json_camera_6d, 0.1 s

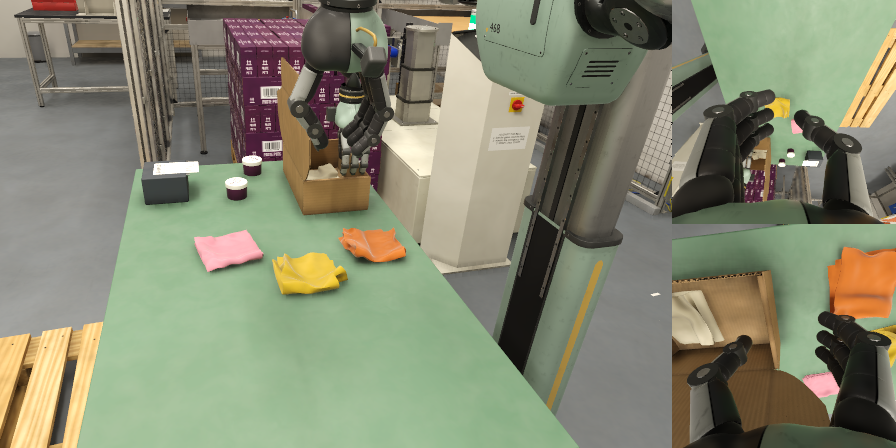R 29 -155 1191, -5 88 48, 25 48 -84, 76, tips 0 -48 145, 23 46 147, 0 46 147, -23 46 147. L 3 -106 587, -6 80 59, -97 9 -22, 23, tips 0 21 145, 23 -19 147, 0 -19 146, -23 -19 146. Base. Camera 587, 4 -88 -48
{"right": {"position": [0.029, -0.155, 1.191], "rotation": [0.967, -0.077, 0.241, 0.248, 0.478, -0.843], "gripper": 0.076, "thumb": [0.000, -0.048, 0.145], "index": [0.023, 0.046, 0.147], "middle": [0.000, 0.046, 0.147], "ring": [-0.023, 0.046, 0.147]}, "left": {"position": [0.003, -0.106, 0.587], "rotation": [0.233, 0.587, -0.775, -0.971, 0.092, -0.222], "gripper": 0.023, "thumb": [0.000, 0.021, 0.145], "index": [0.023, -0.019, 0.147], "middle": [0.000, -0.019, 0.146], "ring": [-0.023, -0.019, 0.146]}, "base": [0.000, 0.000, 0.000]}

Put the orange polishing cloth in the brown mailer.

{"right": {"position": [0.043, -0.134, 1.158], "rotation": [0.968, -0.079, 0.240, 0.249, 0.470, -0.847], "gripper": 0.077, "thumb": [0.000, -0.048, 0.145], "index": [0.023, 0.047, 0.147], "middle": [0.000, 0.047, 0.147], "ring": [-0.023, 0.047, 0.147]}, "left": {"position": [0.003, -0.106, 0.587], "rotation": [0.233, 0.587, -0.775, -0.971, 0.093, -0.222], "gripper": 0.023, "thumb": [0.000, 0.021, 0.145], "index": [0.023, -0.019, 0.146], "middle": [0.000, -0.019, 0.146], "ring": [-0.023, -0.019, 0.146]}, "base": [0.000, 0.000, 0.000]}
